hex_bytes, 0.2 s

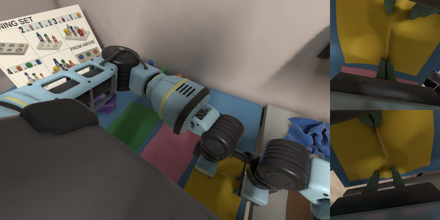R 226 486 90, 0 100 1, 48 -1 88, 34. L 126 490 149, 0 100 -1, -48 0 -88, 2. Base. Head 36 52. Camera 483, 0 79 62, 100 0 0

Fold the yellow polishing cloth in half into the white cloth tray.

7FD80C824800800800B14800800800800800800FE9800800800800800
